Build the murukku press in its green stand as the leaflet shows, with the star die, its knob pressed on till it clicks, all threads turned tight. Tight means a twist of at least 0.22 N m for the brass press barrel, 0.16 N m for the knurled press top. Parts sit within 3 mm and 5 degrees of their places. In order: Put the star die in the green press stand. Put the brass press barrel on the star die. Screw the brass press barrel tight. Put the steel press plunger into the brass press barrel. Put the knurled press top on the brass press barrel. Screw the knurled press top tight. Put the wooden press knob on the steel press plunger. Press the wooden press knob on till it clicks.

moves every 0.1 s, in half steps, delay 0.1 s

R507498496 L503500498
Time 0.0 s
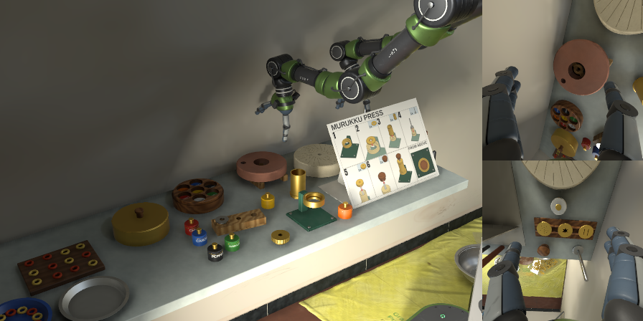C527 R602719782500600500436500577126t500425646i512574647m488574647e651633740 L519712739469588537556548433126t500575645i512426647m488426647e583650664

R507492496e493482504 L503494498
R507480496e493470504 L503482498e493474504
R507466496e493454504 L504466500e493460504
R507460496e493446504 L504460500e493452504
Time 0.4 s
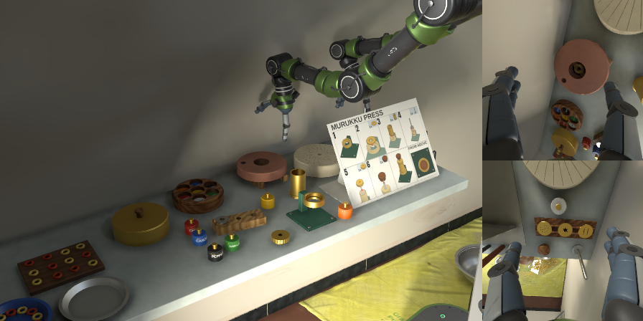C527 R602716782500600500436500577126t500425646i512574647m488574647e651631740 L519709739469588537557548433126t500575645i512426647m488426647e583648664

R507466496e493452504 L504468500e493458504
Re493468504 Le493474504
hold
hold
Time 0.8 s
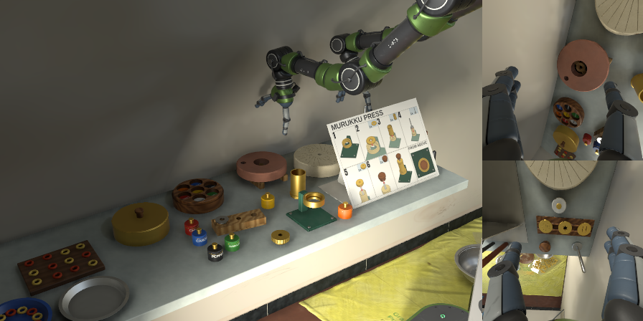C527 R602712782500600500436500577126t500425646i512574647m488574647e651626740 L519706739469588537557548433126t500575645i512426647m488426647e583643664

hold
hold
hold
R505504504508508505500t500506500i500494500m500494500 L483498480
R505512511515518509500t500512500i500488500m500488500 L458498460
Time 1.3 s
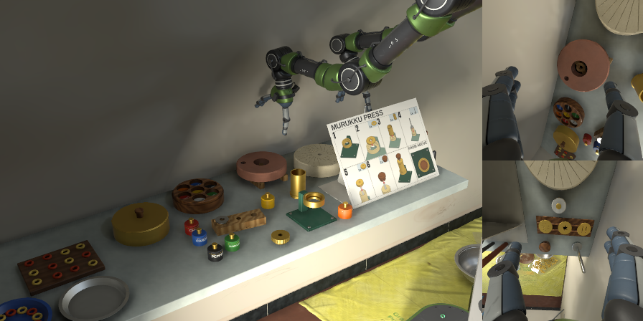C527 R602712782500600500436500577126t500425646i512574647m488574647e652627739 L519705739469588537556548433126t500575645i512426647m488426647e583643664

R513522513524538511500 L427498433
R529526508528556511500t500511499i500490499m500490499 L405500418
R548532498528576506500t500511500i500489500m500489500 L391500406
R561534492524592504500t500511500i500489500m500489500 L386498402
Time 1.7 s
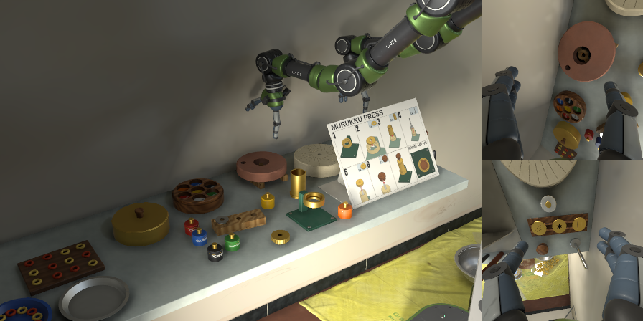C527 R604716785496599515457485589103t500439646i512560647m488560647e662643731 L505706728470588537557548433126t500575645i512426647m488426647e575642659

R561536495520600506500t500505501i500496501m500496501 L386498399
R553538502518602510500t500519500i500486501m500486501 L387498401
R545538507515604512500t500501500i500499500m500499500 L390498402
R543538508509604514500t500517498i500487499m500487499 L396498407
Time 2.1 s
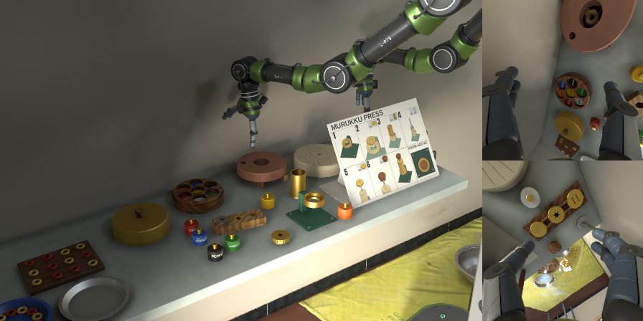C527 R614722784506596527516472595078t500453646i512548648m488548648e674654723 L484706710470588537556548433126t500575645i512426647m488426647e562634654

R541536509502604515500t500495499i500502499m500502499 L420498426
R542536511497604518500 L446498449
R542536511492604521500 L478496473
R544536513489602524500
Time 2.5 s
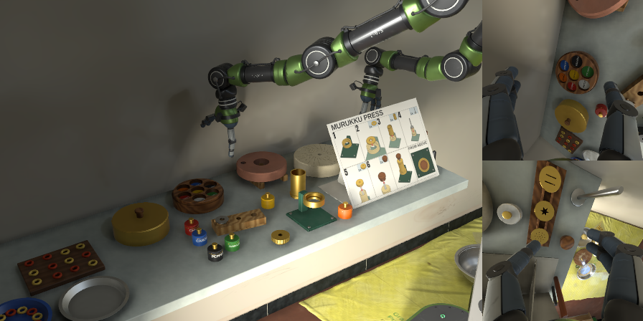C527 R620728786513597522572476565077t500453645i512547647m488547647e682658719 L469706699470588537557548433126t500575645i512426647m488426647e550619653

R545536512486598526500
R545536512482592528500
R540530510483576525500
R531524508487558520500
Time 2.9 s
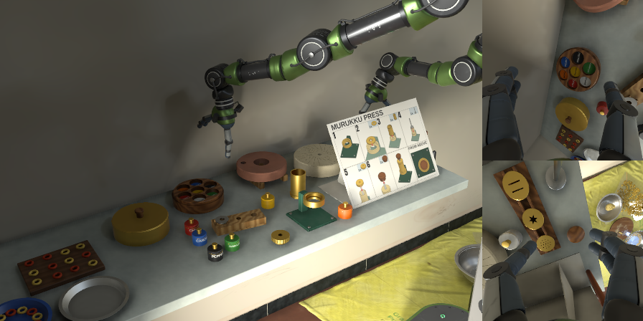C527 R628734788506600506599493514081t500450645i512548647m488548647e690661716 L468706698470588537556548433126t500575645i512426647m488426647e549619653

R519516504493532511500
R510508501496514505500
hold
R503502498500500500500
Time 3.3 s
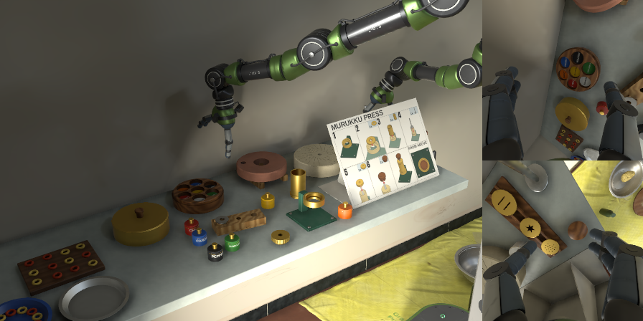C527 R630737789500600500600500494081t500450645i512548647m488548647e692662715 L468706698470588537557548433126t500575645i512426647m488426647e549618653

hold
hold
R503500501
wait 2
R504502500
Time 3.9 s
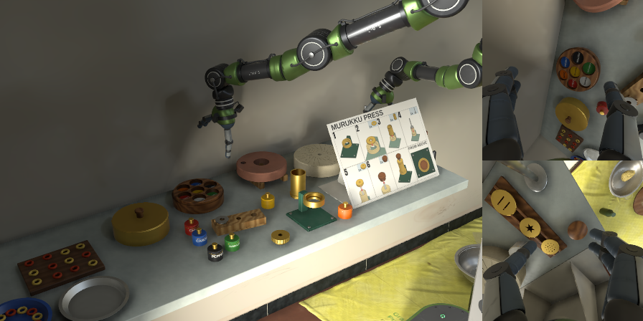C527 R631737789500600500600500494081t500450645i512548647m488548647e692662715 L468706698470588537557548433126t500575645i512426647m488426647e549619653

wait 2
R504500500 B502500504
B510500517
B519499532
B523499538
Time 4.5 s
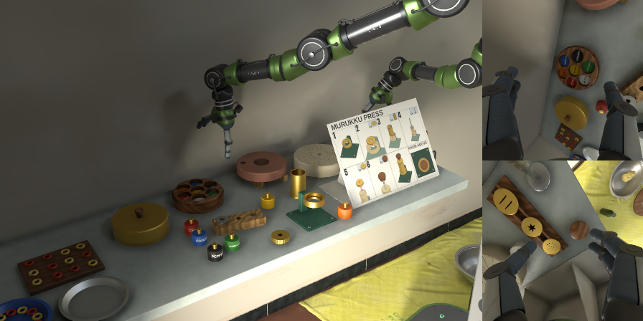C527 R625736789499600500600501498081t500450645i512548647m488548647e686662718 L466705693468588536559548435126t500575645i512426647m488426647e546618650

B518500531
hold
hold
hold
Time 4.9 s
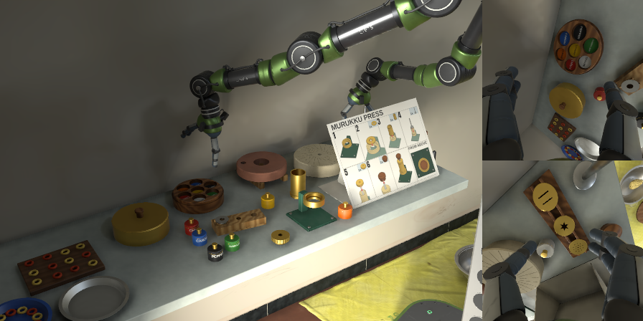C527 R608737790501600500600499505081t500450645i512548647m488548647e678662722 L456707683466588533564547439126t500575645i512426647m488426647e543619646

hold
hold
hold
hold
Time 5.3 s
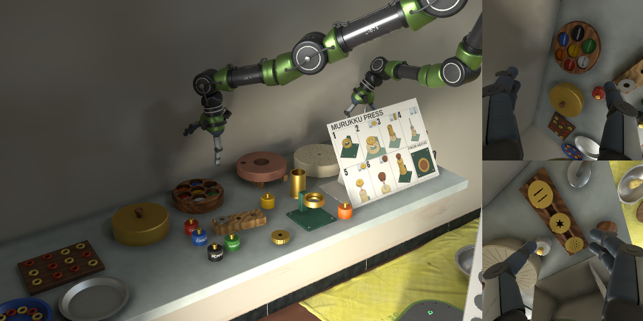C527 R611737789500600500600500505081t500450645i512548647m488548647e678662722 L459705683466588533563548439126t500575645i512426647m488426647e543618646

hold
hold
hold
hold
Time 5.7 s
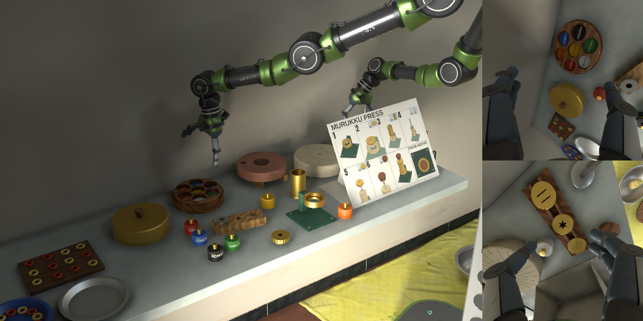C527 R610737789500600500600500505081t500450645i512548647m488548647e678662722 L457706683466588533563548439126t500575645i512426647m488426647e543619646

hold
R500514500t500505500i500495500m500495500
R500528500t500507500i500494500m500494500
R500548500t500512500i500492500m500492500
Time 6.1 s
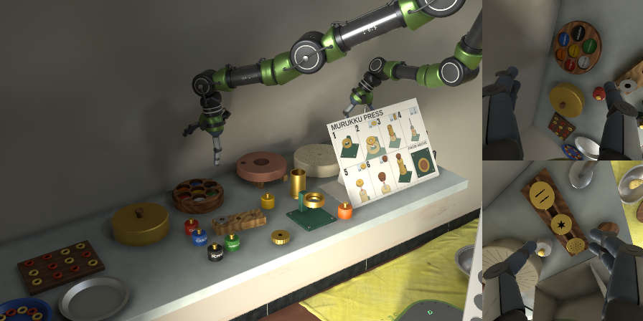C527 R610738790500600500600500505077t500452645i512547647m488547647e678662722 L458706683466588533563548439126t500575645i512426647m488426647e543618646

R501564502t500503500i500498500m500498500
R499576503t500505500i500495500m500495500
R501580502t500502500i500499500m500499500
R501570502t500519496i500486498m500486498
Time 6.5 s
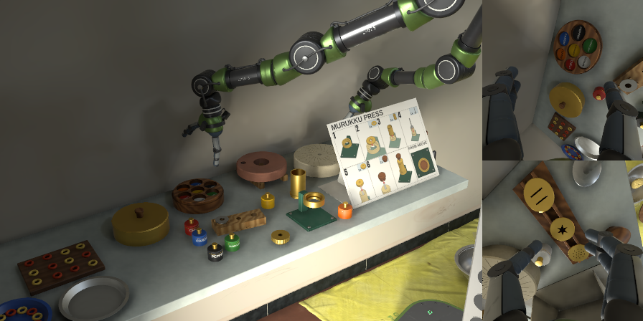C527 R609749790500600500600500505064t500460645i512541647m488541647e674659727 L458706683466588533563548439126t500575645i512426647m488426647e543619646

R502556499t500502500i500497500m500497500
R502538499t500511498i500490499m500490499
R504524498t500492502i500503501m500503501
R504512500
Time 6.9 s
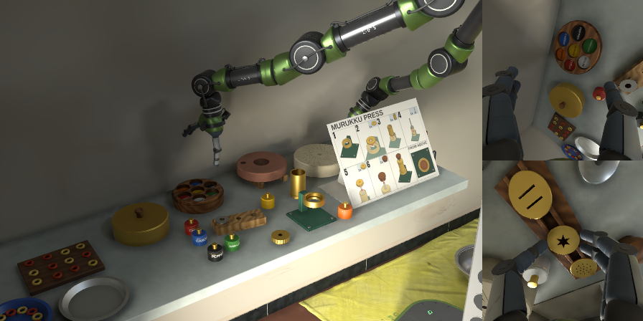C527 R609759790500600500600500505047t500469644i512533646m488534646e671656732 L458706683466588533563548439126t500575645i512426647m488426647e543619646

Rt500492501
hold
R504502498t500499500i500502500m500502500
hold
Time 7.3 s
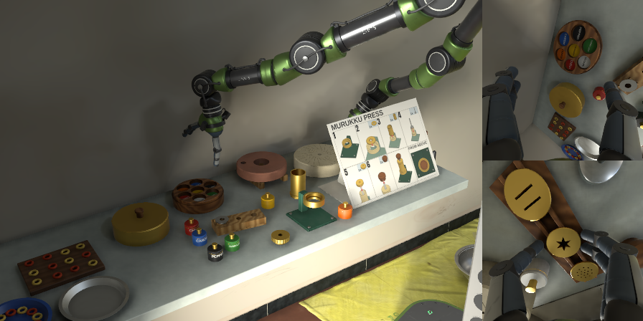C527 R609760790500600500600500505057t500462645i512536647m488536647e670656733 L458706683466588533563548439126t500575645i512426647m488426647e543619646

Rt500504500i500496500m500496500
Rt500505500i500495500m500495500
Rt500505500
Rt500505500i500495500m500495500
Rt500505500i500495500m500495500
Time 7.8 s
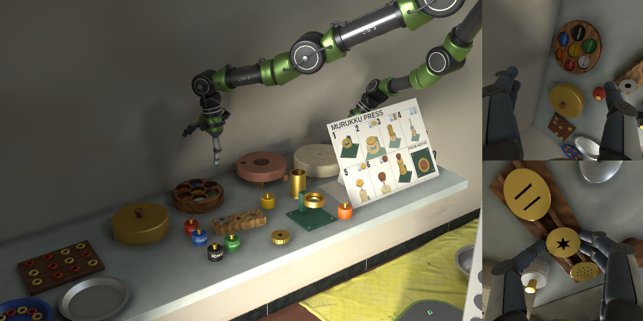C527 R609760790500600500600500505048t500467646i512532647m488532647e670656733 L458706683466588533563548439126t500575645i512426647m488426647e543619646

Rt500502500i500495500m500495500
Rt500503499i500498499m500497499
Rt500510498i500493499m500493499 L510496497
Rt500516495i500489497m500488497
Rt500517495i500488497m500487497
R502500499t500516496i500486497m500486497
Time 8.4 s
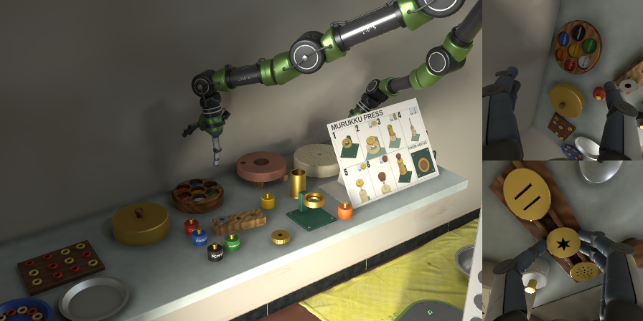C527 R609760790500600500600500505045t500469645i512531646m488532646e670656733 L458706683466588533563548439126t500575645i512426647m488426647e543618646

R502488499
R502468499
R502436499
R502408499500498500500
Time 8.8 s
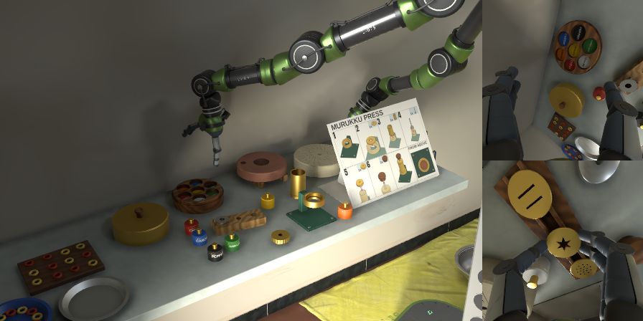C527 R609755790500600500600500505045t500469645i512531646m488531646e673658729 L458706683466588533563548439126t500575645i512426647m488426647e543618646

R496384488500490500500
R488372477500480500500
R474372457500468500500
R463378440500462500500
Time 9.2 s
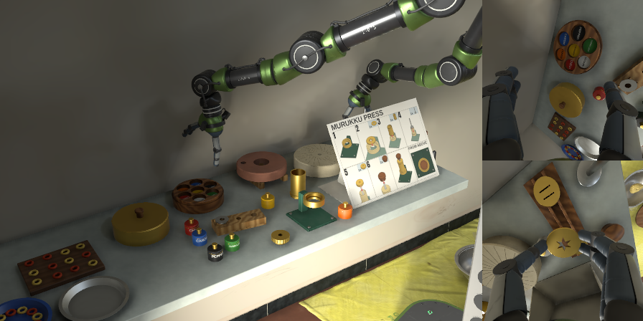C527 R607733786500600501599500515044t500469645i512531646m488531646e677662721 L458706683466588533563548439126t500575645i512426647m488426647e543618646

R455384428499456498500
R453388423497456499500
R450388422497456499500
R450390422498456501500
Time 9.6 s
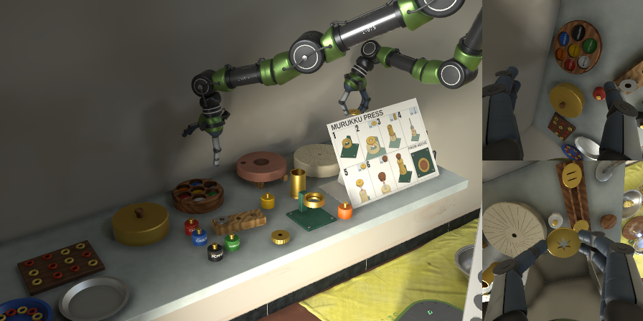C527 R599713773500600500592500540044t500469645i512531646m488531646e676663718 L458706683466588533563548439126t500575645i512426647m488426647e543618646

R450388422498458501500
R450388422498460501500
R451390424498462501500
R453394429498466501500
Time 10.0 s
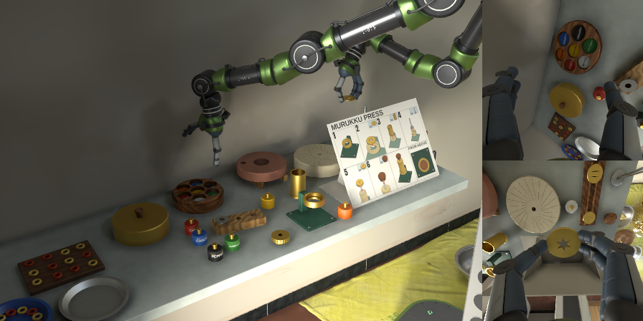C527 R589693760500600501579500561044t500469645i512531646m488531646e669661718 L458706683466588533563548439126t500575645i512426647m488426647e543618646

R462412443497472499500
R474434457499480498500
R488464477
R496484488
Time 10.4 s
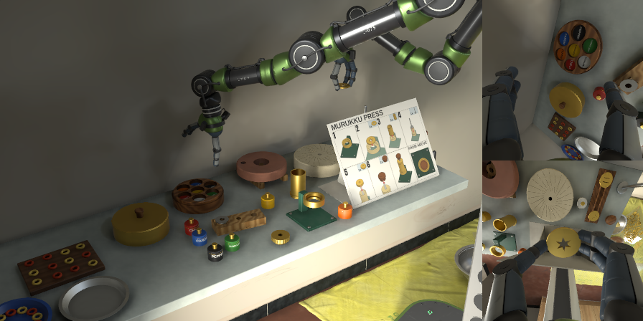C527 R584680751501600501570499572044t500469645i512531646m488531646e663658719 L457706683466588533563548439126t500575645i512426647m488426647e543618646

hold
hold
hold
hold
hold
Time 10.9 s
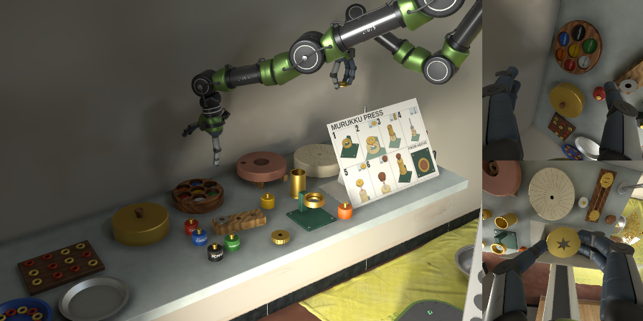C527 R583679751501600500570499572044t500469645i512531646m488531646e662658719 L458706683466588533563548439126t500575645i512426647m488426647e543618646

hold
hold
R504502500
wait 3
B500500501
B498503508
B493507520
B487512535
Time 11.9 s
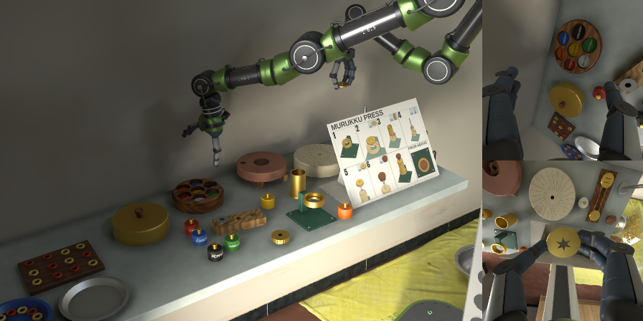C527 R582680749501600500569500573044t500469645i512531646m488531646e660658717 L457706679465588532564547440126t500575645i512426647m488426647e543618641

B482516548
B478519560
B475522568
R504500501 B474523572
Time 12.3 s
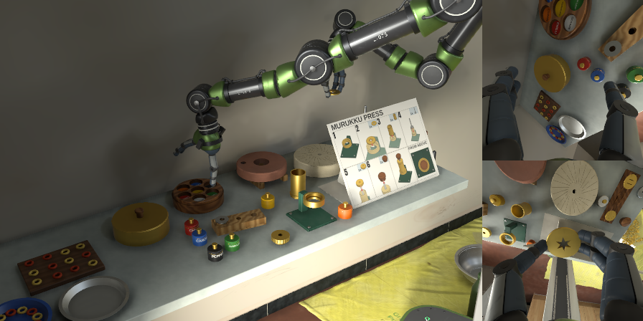C527 R567679723501600500557499582044t500469645i512531646m488531646e649658702 L455706634461588527573548450126t500575645i512426647m488426647e546618607

B473523573
B474522572
B475521568
B478519560
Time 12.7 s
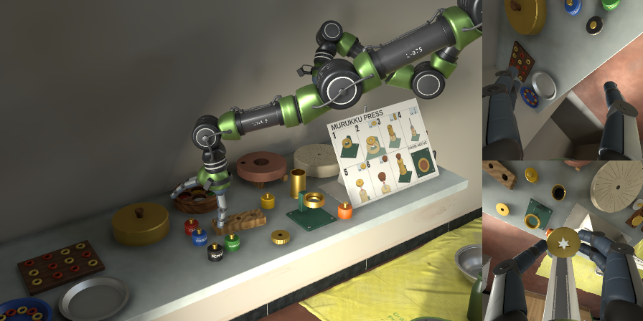C527 R554679684501600501538499593044t500469645i512531646m488531646e639658681 L463706573456588518581548467126t500575645i512426647m488426647e558618567

B482516550
R502502504498500502500 B488512537
B493507522
hold
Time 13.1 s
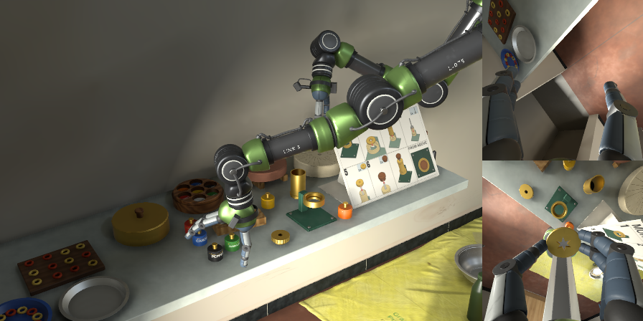C527 R551679657500600501525499597044t500469645i512531646m488531646e635658669 L476706536454588513585548478126t500575645i512426647m488426647e568618546

R502502508
hold
hold
hold
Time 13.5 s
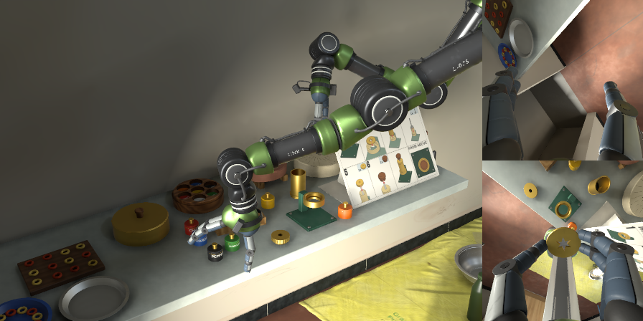C527 R551680658500600500525500597044t500469645i512531646m488531646e635658669 L476706536454588512585548478126t500575645i512426647m488426647e568618546

hold
hold
hold
hold
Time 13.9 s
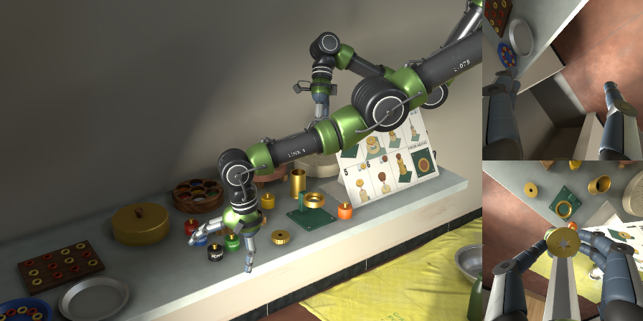C527 R551679657500600500525500597044t500469645i512531646m488531646e636658669 L476706535454588512585548479126t500575645i512426647m488426647e568618546

hold
hold
hold
R502526502500504500500
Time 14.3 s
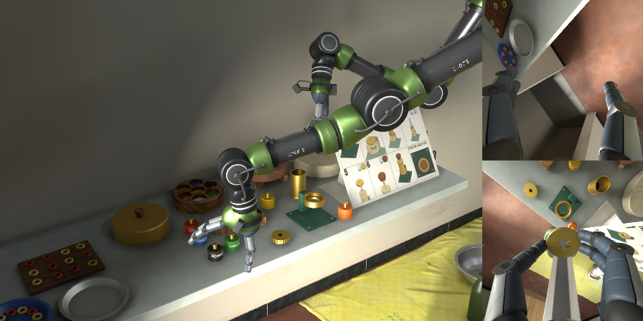C527 R551679657500600500525500597044t500469645i512531646m488531646e636658669 L476706535454588512585548479126t500575645i512426647m488426647e568618546

R502556502500508500500
R502596504500514500500
R502622502500518500500
R502638504500522500500
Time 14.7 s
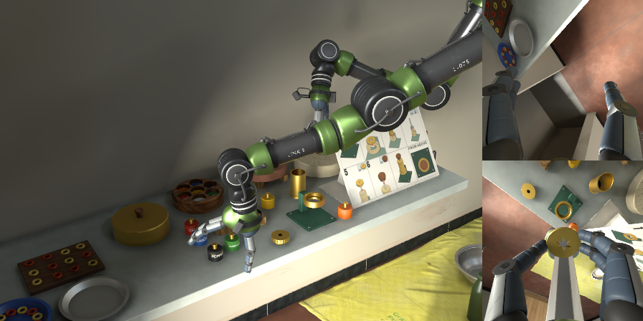C527 R550690657500600500530500595044t500469645i512531646m488531646e640660669 L476706535454588512585548479126t500575645i512426647m488426647e568618546

R502644502500524500500
R500644504500524502500
R500638502500522502500
R500614502500516502500
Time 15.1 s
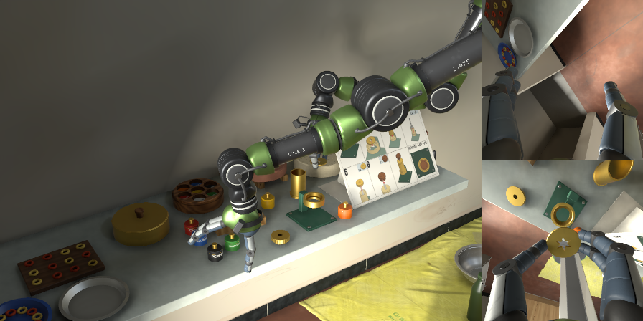C527 R550716658501600500543500590044t500469645i512531646m488531646e645662668 L476706535454588512585548479126t500575645i512426647m488426647e568618546

R502584502500512502500
R502546502
R504520502
Rt500514497m500485496
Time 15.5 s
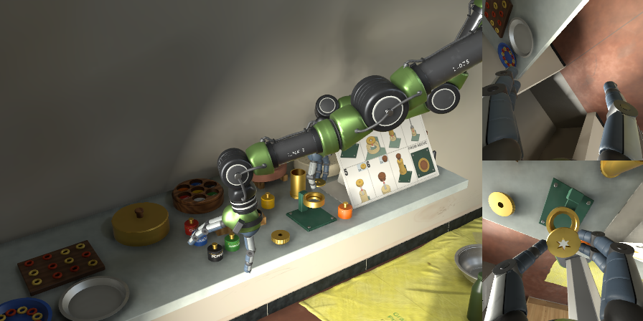C527 R550729658500600500549500587044t500469645i512531646m488531646e645662668 L476706535454588512585548479126t500575645i512426647m488426647e568618546

hold
hold
R496518504
R492534506502500500500
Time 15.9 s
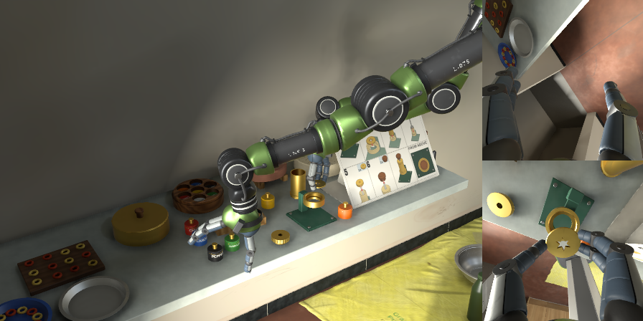C527 R550730658500600500549500587044t500469645i512530646m488531646e645662668 L476706535454588512585548479126t500575645i512426647m488426647e568618546

R490546507
R490546507
R494538506
R500528504
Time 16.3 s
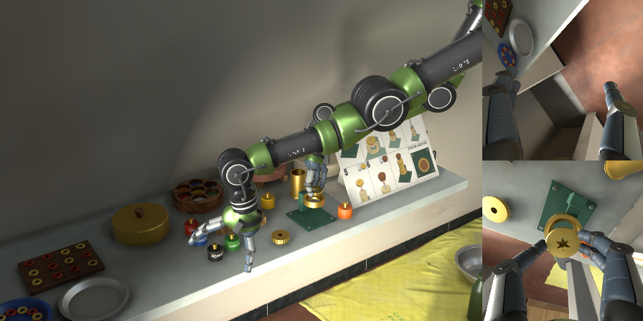C527 R547737659500600501549499587044t500469645i512530646m488531646e640660669 L476706535454588512585548479126t500575645i512426647m488426647e568618546

hold
Rt500515497m500487497
hold
hold
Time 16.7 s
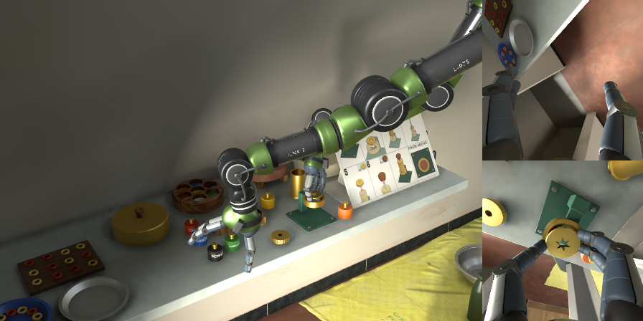C527 R547740659500600501549499587045t500468645i512530646m488531646e640660669 L476706535454588512585548479126t500575645i512426647m488426647e568618546

hold
Rt500508499i500493499m500493499
R502496500t500500499i500499500m500499500
R502476500502496502500t500499500i500502500m500502500
R504448502506492506500t500498500i500503500m500503500
R504412506519476519500t500497500i500504500m500504500
R505390510532460530500t500492500i500509500m500508500
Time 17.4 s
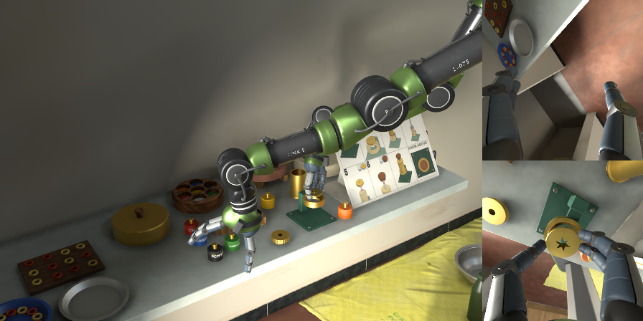C527 R547734659498600503547499588049t500466645i512532647m488533646e644662668 L476706535454588512585548479126t500575645i512426647m488426647e568618546

R505388516544442539500t500486500i500515500m500514500
R505398522552432543500
R502414528556426543500t500492500
R500426532558424542500m500504500
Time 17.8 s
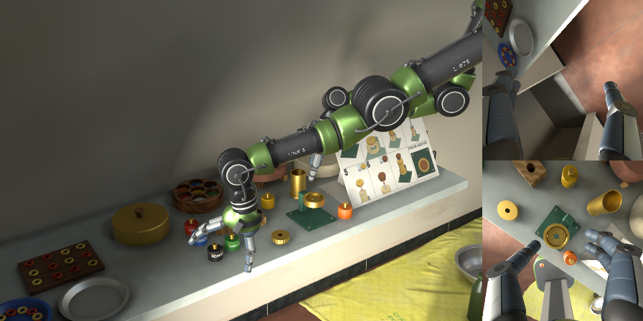C527 R547715662469592523516481597075t500453645i512546647m488545646e655665666 L476706535454588512585548479126t500575645i512426647m488426647e568618546

R500438534558422540500
R500446534560420536500
R502452536560420532500
R500456538560420530500
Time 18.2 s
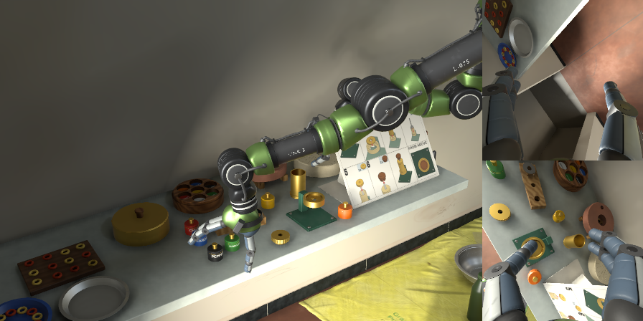C527 R546703668436571530479447582079t500452645i512547647m488548646e665667666 L476706535454588512585548479126t500575645i512426647m488426647e568618546

R498460540561418526500
R498462540561416522500
R498466540561416518500
R496470540561416514500
